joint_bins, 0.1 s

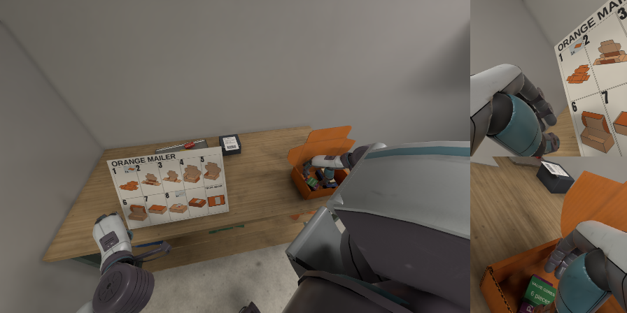R joints 104 134 -121 120 87 -28 -21, 217 -651 907, 0 0 -100, 100 3 0, 53, tips 21 21 153, 30 94 155, 6 94 155. L joints 40 44 -69 137 -33 -88 78, 535 92 982, 61 6 -79, -79 -7 -61, 13, tips 21 -42 153, 30 -75 154, 6 -75 154. Torso joints 542. Base. Head -42 45. Camera 124 -56 1523, 53 -47 -71, -67 -74 0

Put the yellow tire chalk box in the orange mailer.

125 127 134 134 128 123 130 130 128 125 128 128 130 128 128 130 128 127 128 128 127 128 128 128 27 128 128 128 128 128 128 128 128 128 129 128 128 128 128 128
